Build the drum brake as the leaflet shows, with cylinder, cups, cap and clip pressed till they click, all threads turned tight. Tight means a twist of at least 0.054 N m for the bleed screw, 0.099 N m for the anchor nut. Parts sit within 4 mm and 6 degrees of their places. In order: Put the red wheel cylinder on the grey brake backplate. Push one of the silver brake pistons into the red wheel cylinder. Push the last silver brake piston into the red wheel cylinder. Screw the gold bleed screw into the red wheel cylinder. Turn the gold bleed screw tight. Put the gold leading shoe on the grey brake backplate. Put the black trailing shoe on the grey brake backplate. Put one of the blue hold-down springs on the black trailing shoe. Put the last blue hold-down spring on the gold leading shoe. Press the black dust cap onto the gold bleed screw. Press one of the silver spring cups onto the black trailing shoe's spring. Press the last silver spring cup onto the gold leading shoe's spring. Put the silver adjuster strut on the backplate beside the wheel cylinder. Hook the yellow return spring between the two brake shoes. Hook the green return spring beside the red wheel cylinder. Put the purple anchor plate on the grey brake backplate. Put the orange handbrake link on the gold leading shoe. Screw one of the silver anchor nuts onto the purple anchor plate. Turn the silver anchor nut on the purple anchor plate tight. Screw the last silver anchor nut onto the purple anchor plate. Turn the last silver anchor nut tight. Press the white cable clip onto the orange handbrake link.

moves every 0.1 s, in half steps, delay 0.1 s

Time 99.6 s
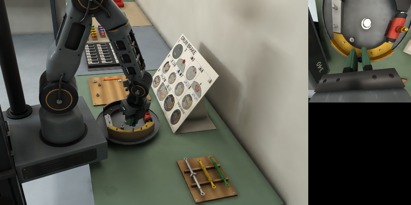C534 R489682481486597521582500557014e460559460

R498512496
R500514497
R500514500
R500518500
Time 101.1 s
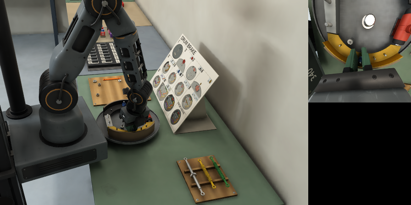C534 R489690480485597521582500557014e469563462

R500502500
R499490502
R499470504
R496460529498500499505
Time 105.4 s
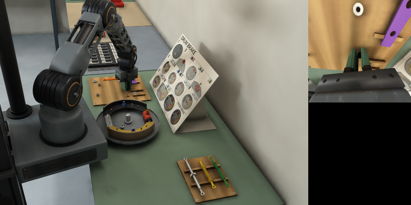C534 R480702571500600500582500557012e459591515

R525438436499510502500
R535442416499512502500
R538452406500514500500
R539460401498514499500
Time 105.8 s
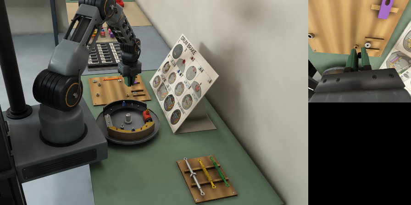C534 R485688558500600501586500551012e459579505

R538464399497514500500
R539470397499516502500
R540474395500516500500
R540476395498516499500
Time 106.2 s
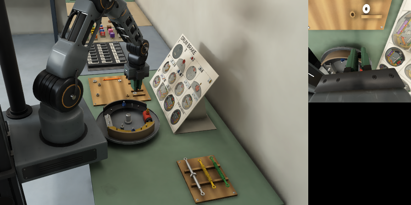C534 R493680536499600501591500541012e461568490

R541480398498514499500
R541488398499514502500
R537496403499514502500
R526512435498510499500
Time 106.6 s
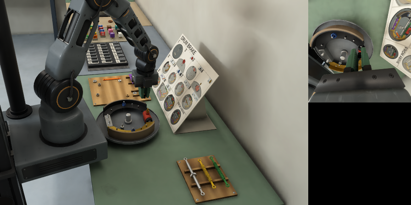C534 R501676517500600501595500532012e461563476

R512524471
R504520491
hold
hold
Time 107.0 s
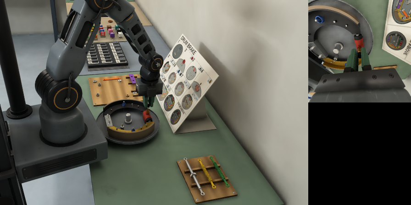C534 R505679505500600500596500526012e464563474

R500502500
hold
R500500500
R500500500
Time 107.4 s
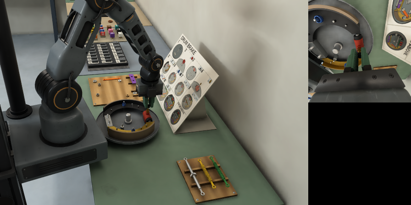C534 R505679505500600500596500526012e464563474

R500506500
R498512499
R498514499
R500514500
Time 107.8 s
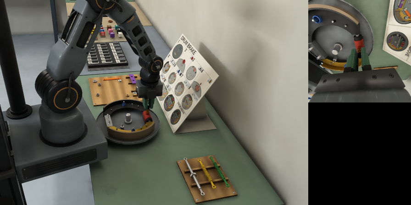C534 R505681505500600500596500526012e465563475

R500516500
R500520500
R500520500
R500524500
